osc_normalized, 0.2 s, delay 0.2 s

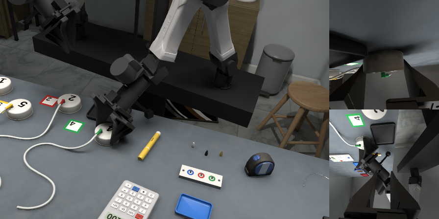R 339 -117 213, -8 70 -71, -99 -1 10, 27. L 422 57 20, 69 -34 -63, 45 90 1, 75. Camera 986 409 669, -74 -24 -63, -40 91 12

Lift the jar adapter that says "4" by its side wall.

[0.000, 0.000, 0.000, 0.000, 0.000, 0.000, 0.28, 0.004, -0.003, 0.001, 0.000, 0.000, 0.000, -0.76]
